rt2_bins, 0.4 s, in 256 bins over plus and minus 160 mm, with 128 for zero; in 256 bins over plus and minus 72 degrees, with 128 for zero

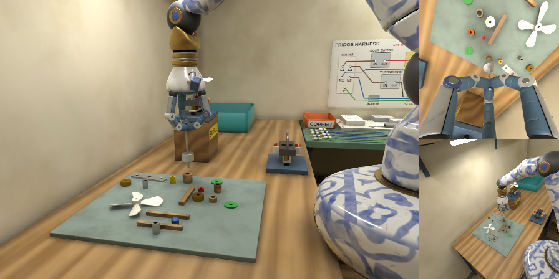R 534 -76 141, 1 0 -100, 99 17 1, 0, tips 0 -6 132, 8 4 132, -7 4 131. Base. Camera 211 558 290, 37 -90 -24, -92 -38 -1

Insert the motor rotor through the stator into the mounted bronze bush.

0 90 86 185 128 128 128 254 128 128 128 128 128 128 128 128 128 128 128 128
